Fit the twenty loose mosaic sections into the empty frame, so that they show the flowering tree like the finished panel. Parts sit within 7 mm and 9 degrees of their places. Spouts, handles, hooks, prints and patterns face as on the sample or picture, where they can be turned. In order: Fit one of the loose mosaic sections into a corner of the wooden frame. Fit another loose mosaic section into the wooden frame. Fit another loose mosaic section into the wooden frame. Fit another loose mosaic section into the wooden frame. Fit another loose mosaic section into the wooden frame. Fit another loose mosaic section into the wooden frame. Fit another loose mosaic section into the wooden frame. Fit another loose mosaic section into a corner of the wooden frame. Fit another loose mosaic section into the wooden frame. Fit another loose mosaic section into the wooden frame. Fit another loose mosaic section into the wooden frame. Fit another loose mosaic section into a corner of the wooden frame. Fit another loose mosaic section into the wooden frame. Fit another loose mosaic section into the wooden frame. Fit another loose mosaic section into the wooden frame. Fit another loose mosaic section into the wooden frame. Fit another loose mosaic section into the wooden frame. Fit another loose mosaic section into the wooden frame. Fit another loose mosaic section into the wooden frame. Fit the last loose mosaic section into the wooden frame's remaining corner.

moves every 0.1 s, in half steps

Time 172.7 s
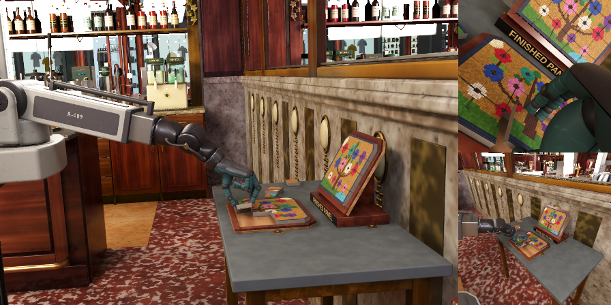C509 R505592579513599501599487506037t515517622i523569623m506569623r492529565l483531556e449541578

hold
hold
hold
hold
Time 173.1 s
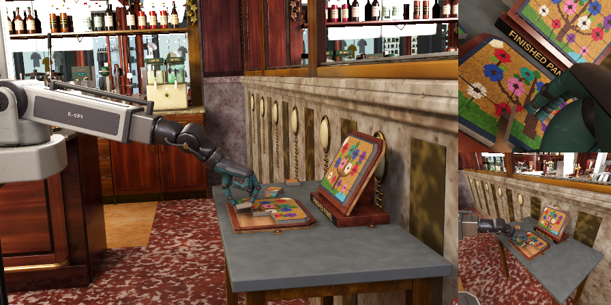C509 R505592579513599501599487506037t515517622i523569623m506569623r492529565l483531556e448541578

R503514500
R503526500499498499500
R501526501
R500518503
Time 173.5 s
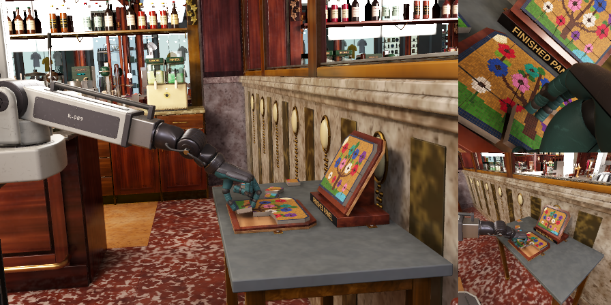C509 R506596579514599501599486507037t515517622i523569623m506569623r492529565l483531556e448544578

R502508504
R502504504
hold
hold
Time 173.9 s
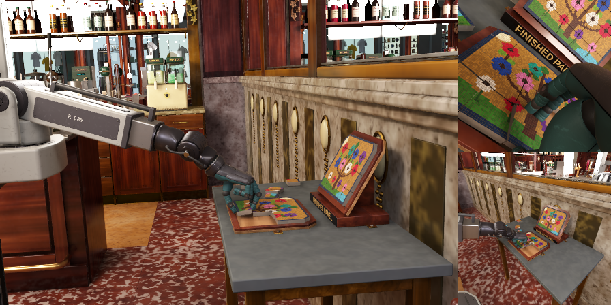C509 R506597580514599501599486507037t515517622i523569623m506569623r492529565l483531556e448545579

hold
Rt500511498i500494499m500494498r500500499
R501500501t501500500i501500500m501500500r500500501l501500500
Rt500499500i500501500m500501500r499500500l500500499
Rr500500499l499500500
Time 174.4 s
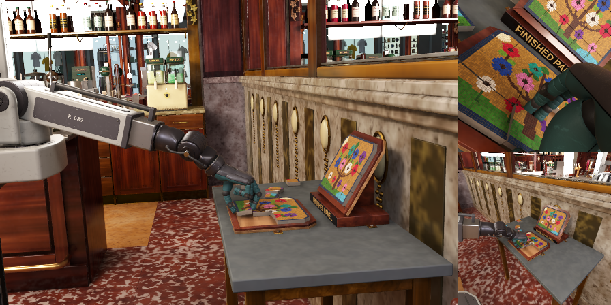C509 R506597580514599501599486507040t515515622i524570623m507570623r492529566l483531556e448545579

Rt500500499i499501500m499501500r500500499l500500501
R500498500t500499500i499501500m500501500l500500501
R501482501t500496500i500505500m500505500r500500501
R505462510499502501500t500493500i500510499m500510499r500500503l500499505
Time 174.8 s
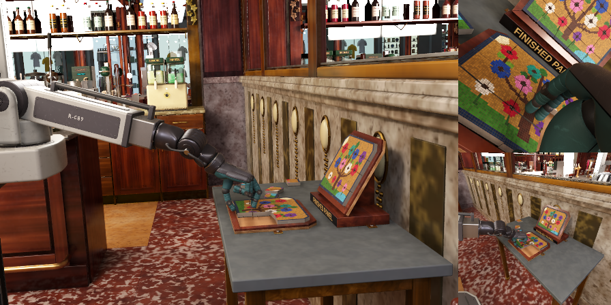C509 R506595580514599500599486507046t515512622i523574623m507574623r492529566l483531556e448544579

R515458540500510503500t500492500i500513500m500513500r500502509l500500509
R525466574502520504500t500492500i500513500m500513500l500501510
R535480602503526506500r500501506l500501507
R541492618505530507500t500498500r500501503l500501504
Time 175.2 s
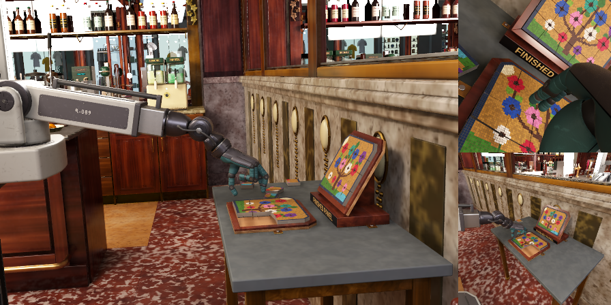C509 R511589597510599500599490492069t515503622i523588623m507588623r492530575l482531566e453537594

R543498625503532508500t500501500r500501503
R542500624503532508500t500503500l500501502
R543502622502532507500l500501502
R541500621502532507500l500501503
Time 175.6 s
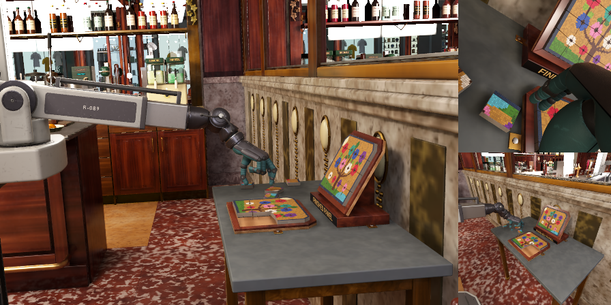C509 R520589624504600499595496468068t515506622i524588623m507589623r492531577l482532569e465536621

R538500610502530507500l500500502
R533500595503526506500
R525500571502520504500
R517500550500512503500
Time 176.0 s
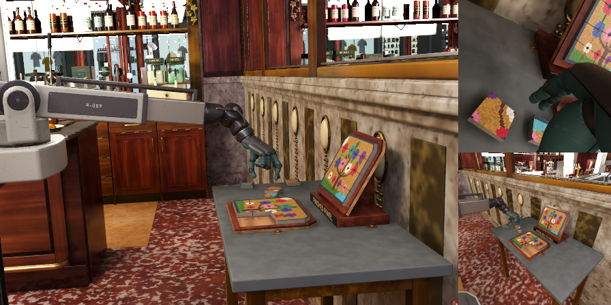C509 R526588642500600499588499452067t515506622i524588623m507589623r492531578l482532570e475535644

R510500525501506501500
hold
hold
hold
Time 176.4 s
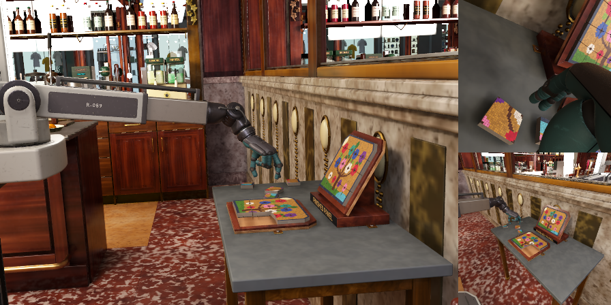C509 R526588644500600500587500450067t515506622i524588623m507589623r492531578l482532570e477535647

R519518503t500504500i500499500m500497500
R533536508t500505500i500498500m500495500
R534548510i500497500
R523552505t500503500i500496500m500495500
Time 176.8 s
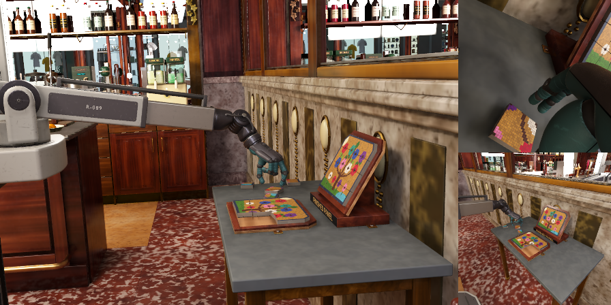C509 R532596646500600500587500450059t515511622i523586623m507584623r492531578l482532570e482541649

R511540502i500496500m500494500
R503524500t500502500i500496500m500494500
R501510499t500502500i500496500m500494500
Rt500503500i500496500m500494500
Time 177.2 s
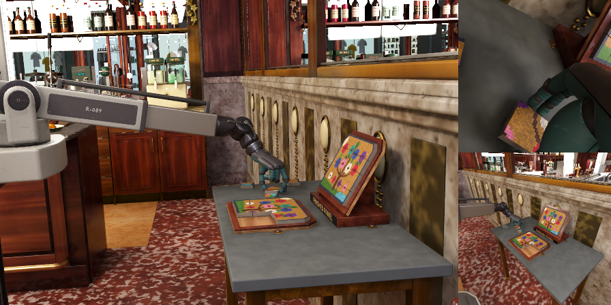C509 R533601646500600500587500450052t515513622i523581623m506578623r492531578l482532570e484546649

Rt500503500i500496500m500494500
Rt500503500i500496500m500493500
Rt500503500i500496500m500496500
Rt500499500i500495500m500499499
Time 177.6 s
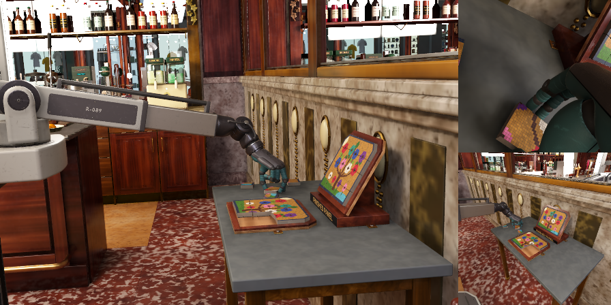C509 R533601646500600500587500450044t515515622i523576623m507573624r492531578l482532570e484546649

Ri500495500
Ri500494500
Ri500494500
Rt500510498i500497499m500496499
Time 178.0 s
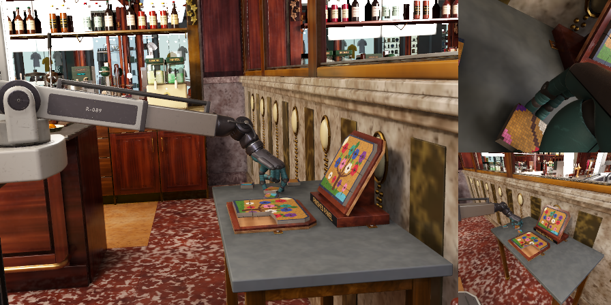C509 R533601646500600500587500450044t515513622i524572623m506572623r492531578l482532570e484546649

Rt501517497i499495499m500493498r500499496l501499497
Rt502523495i499492498m499491497l502499496
R499496499t502520495i499490498m499490497r500499496
R500480497t501520496i499489498r500499496l502500496
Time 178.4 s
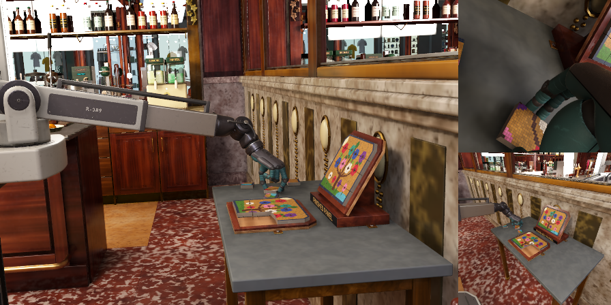C509 R533600646500600500587500450041t515516622i524572623m506572623r492530574l483531566e484546649

R498462490500494500500r500499496l501499496
R494458465503474500500r500499496l501499496
R488464438504452501500r500499496l501499496
R486478417507436501500r500499496
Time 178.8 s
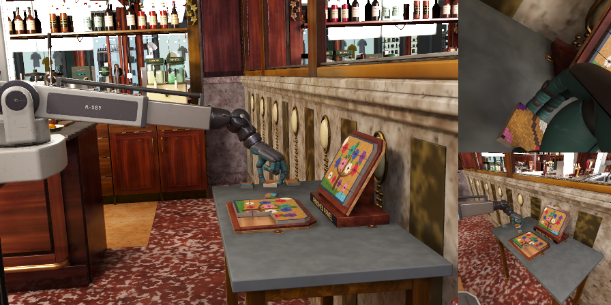C509 R531592638499600502596501473041t515516622i523572623m506572623r492529570l484530561e480539638

R484490407508430500500r500499496l500500497
R482496403508428497500t502520496r500499496
R482498403507428495500
R482500403507426495500r500500497l500501499
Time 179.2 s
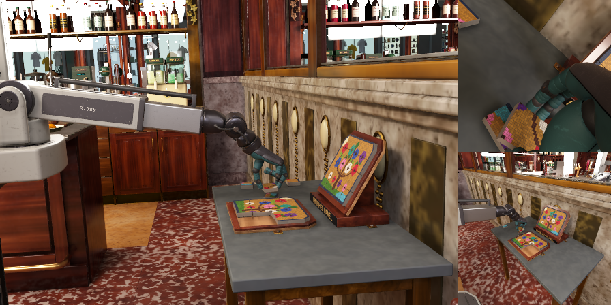C509 R527592620499600506598500519041t515516622i523572623m506572623r492528567l483530558e477538608

R484500405507426495500
R484500405508426494500
R484500405508426494500r499501498l501500500
R484500405508426494500
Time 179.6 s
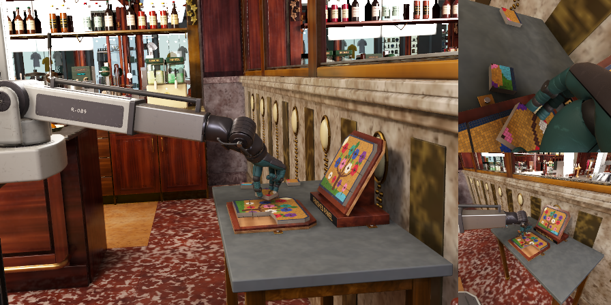C509 R523592598499599511569493572041t515516622i523572623m506572623r492529565l483531557e482540579

R483500406508426494500
R483504406510426492500
R484506407508428494500
R486506414507434493500
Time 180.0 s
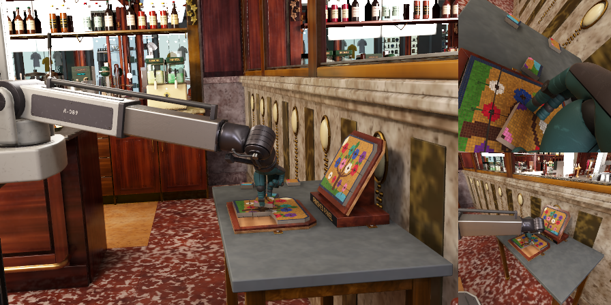C509 R519592579499599516522484596041t515516622i523572623m506572623r492529565l483531557e493543554

R486506426505442494500
R489506444504456496500
R494502462503468497500
R496500480500482500500
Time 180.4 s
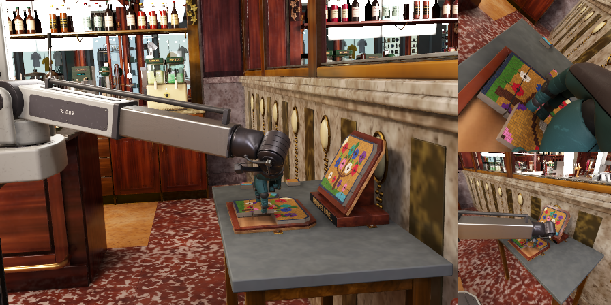C509 R517593568498598519493481598041t515516622i523572623m506572623r492529565l483531557e501545542

hold
R500500500
hold
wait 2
R500500503
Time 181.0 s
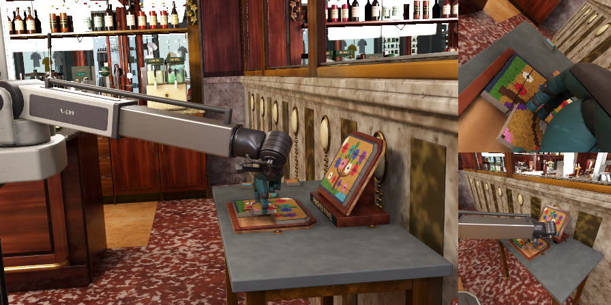C509 R517593568497598519492481598041t515516622i523572623m506572623r492529565l483531557e502545541

hold
hold
hold
R500510500501500499500
R499522499503500497500
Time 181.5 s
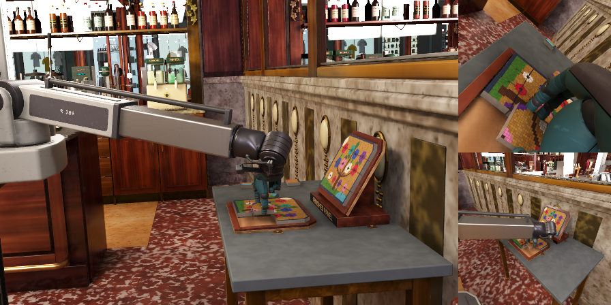C509 R517594568498598519492481598041t515516622i523572623m506572623r492529565l483531557e502546541

R501522499503500497500
R501516501
R504508504
R504502504
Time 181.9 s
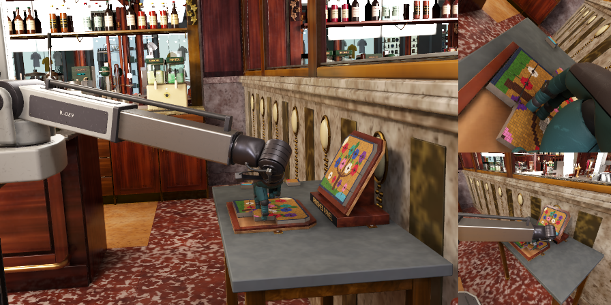C509 R517598568499598520492480598041t515516622i523572623m506572623r492529565l483531557e502550541

R503500503
hold
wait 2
R501500501t500510499i499495500m500495499r500500499
R500502503501498501500t501500500i500499500m500499500r500500501l500500501
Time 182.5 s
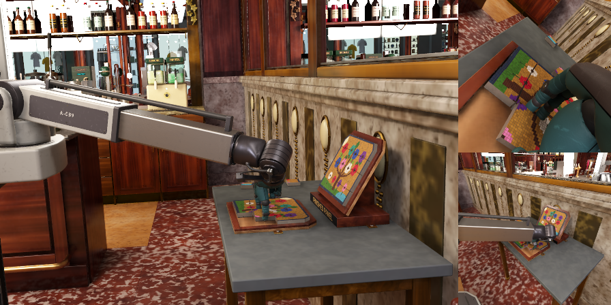C509 R518598569499598520492480598041t515516622i523572623m506572623r492529565l483531557e502550541

Rt500499500i500501500m500501500r499500500l499500500
Rr500500499l500500499
Rt500499500i500501500m500501500r500500499l501500500
R501496501i500501500m500501500l501500500
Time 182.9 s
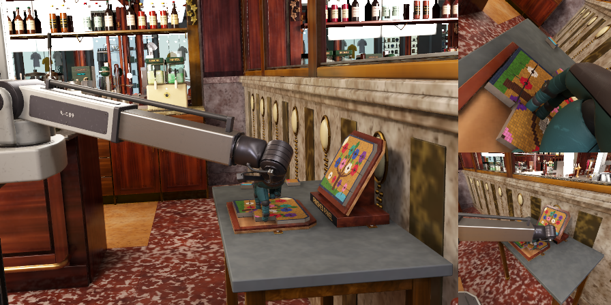C509 R518598569498598521491479597045t515514622i523574623m506573623r492529565l483531556e503550541

R501480501500502500500t500495500i500506500m500506500r500500501l501500501
R503464508500504500500t500493500i500510500m500511500r500501507l500500506
R510456536497516503500t500492500i500512500m500513500r500501506l500499507
R520460570495532506500t500496500i500509500l500501509
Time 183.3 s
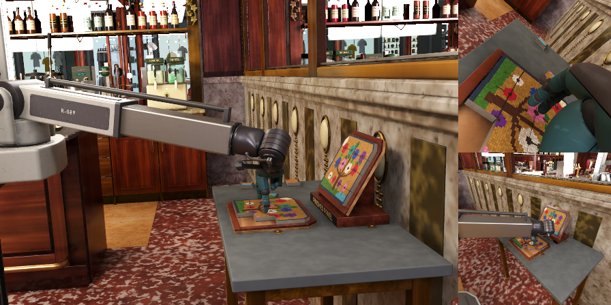C509 R519591574499598519499481598064t515506622i524585623m506585623r492530571l483530562e502544544

R529474596495544509500t500499500m500505500r499501503l500501505
R535490613495552509500t500501500r499501503
R536500621493556507500r499501503l500501502
R536500621492556506500r500501503l500501502
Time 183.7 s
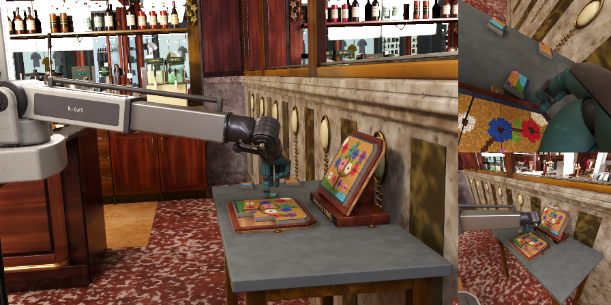C509 R526588595499599515532486594067t515506622i524588623m506588623r491531574l482531566e497540566

R536500621492556506500r500501503l500501502
R537500623493556505500l500501502
R537500623493556505500r500500502l500501504
R536500621493556505500
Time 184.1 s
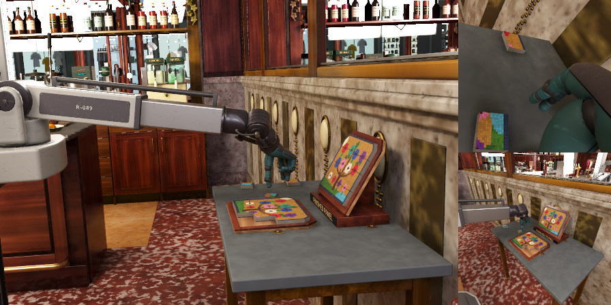C509 R534588623498600509571495570067t515506622i524588623m506588623r491531578l482532569e494537594

R536500621493558502500l500500502
R536500621493558502500
R537500623493556502500
R537500620492554500500
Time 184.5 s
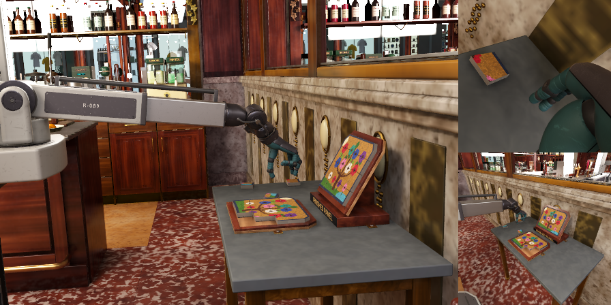C509 R542588649498600504594500535067t515506622i524588623m506588623r491531578l481532570e493536625

R534500612493550499500
R529500596494544497500
R522502571496534499500
R515502549496524499500
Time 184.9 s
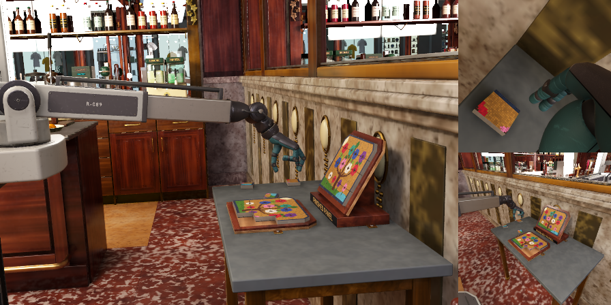C509 R547588667500600500600500506067t515506622i524588623m506588623r491531578l481532570e496535652

R508500524499512499500
hold
R501500499
R501500499500500500500
hold
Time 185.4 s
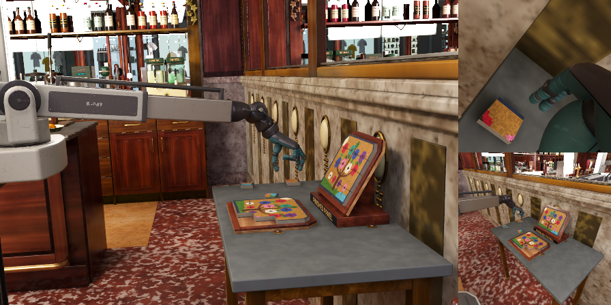C509 R548588669500600500600500503067t515506622i524588623m506588623r491531578l481532570e497536657

R499500501500502500500
R488500513500512500500
R474500528500524500500
R456500549500538500500
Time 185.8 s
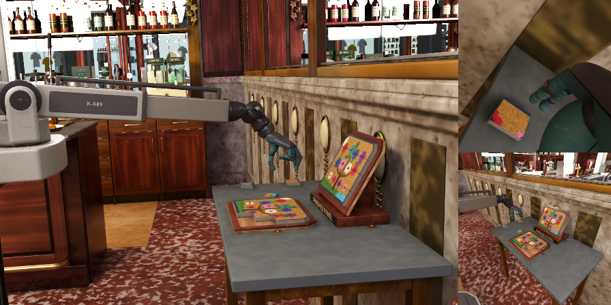C509 R544588673500600500600500490067t515506622i524588623m506588623r491531578l481532570e494536661

R441500565500550500500
R437500573500554500500
R441500568499554501500
R455500553499542501500
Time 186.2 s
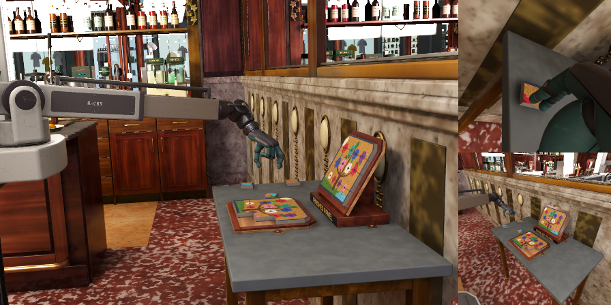C509 R531588688501600500589499454067t515506622i524588623m506588623r491531578l481532570e484536683

R468498538499530501500
R483498519501516501500
hold
hold
hold
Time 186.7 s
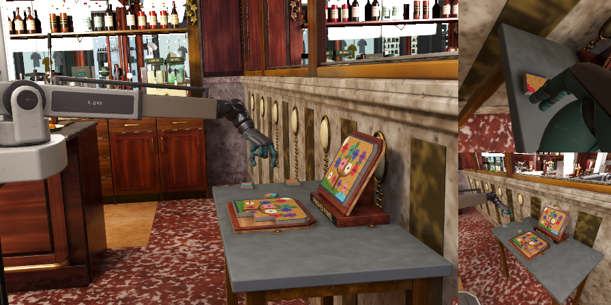C509 R528588692500600500583500445067t515506622i524588623m506588623r491531578l481532570e481536691

R501500499
hold
R503500497
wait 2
R500500497
hold
B501500500
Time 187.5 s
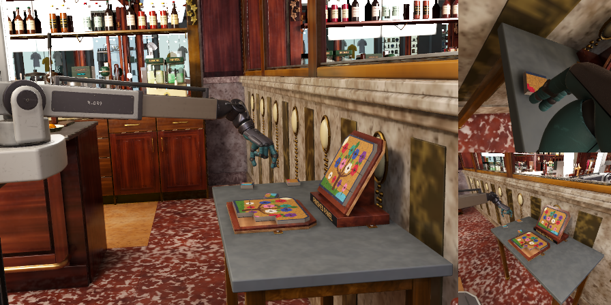C509 R528588691500600500584500445067t515506622i524588623m506588623r491531578l481532570e482536690

B509499500
B523497500
B537496500
B545495500
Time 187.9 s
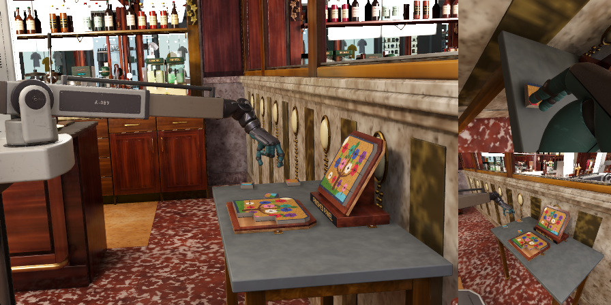C509 R536588692500600500584500445067t515506622i524588623m506588623r491531578l481532570e491536691

B545495500
B537496500
B524498500
hold
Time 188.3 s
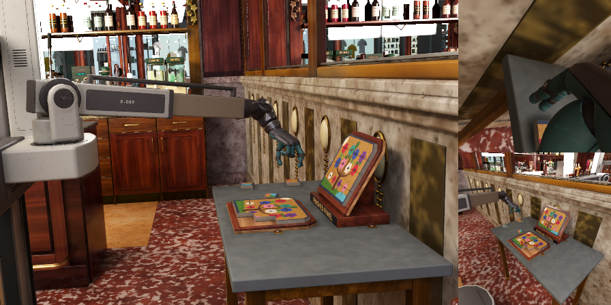C509 R552589693500600500584500445067t515506622i524588623m506588623r491531578l481532570e506536692

hold
hold
hold
hold
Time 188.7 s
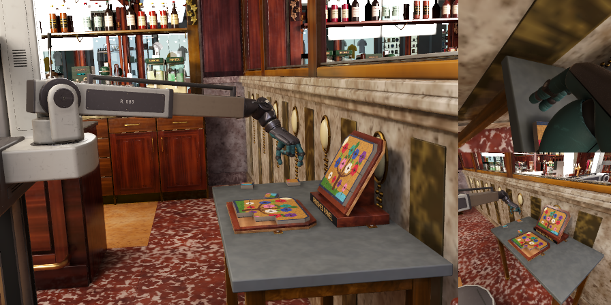C509 R552588693500600500584500445067t515506622i524588623m506588623r491531578l481532570e506536692

hold
hold
R501500511500494500500t500499500i500502500m500502500
R500500524500486500500t500497500i500504499m500504500
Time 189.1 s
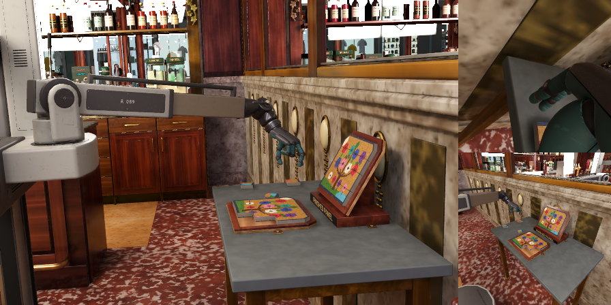C509 R553588694500600500584500446067t515506622i524588623m506588623r491531578l481532570e506536692

R499500540500478500500
R498498550500474500500
R499498543500478500500
R499500528500484500500t500499500
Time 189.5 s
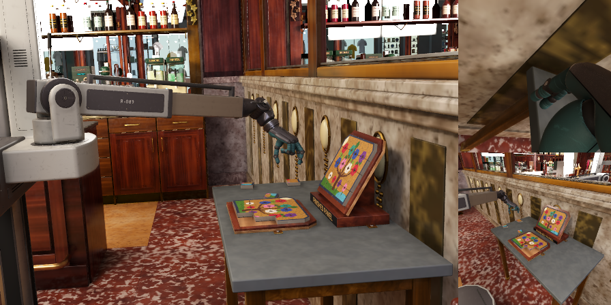C509 R552588703500600500592500461073t515504622i524592622m506592623r491531578l481532570e505536697

R501500514
hold
hold
hold
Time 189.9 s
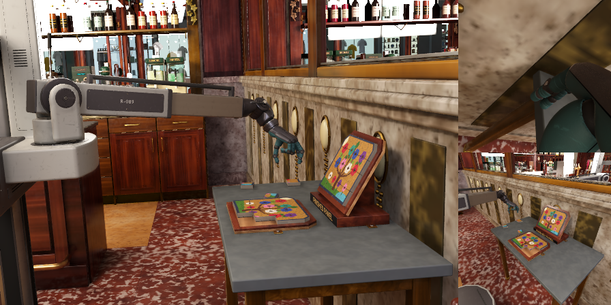C509 R552588705500600500593500464074t515503622i524592622m506592623r491531578l481532570e505536698

B504500500
B516498500
B529497500
R507506498501498501500 B536496500
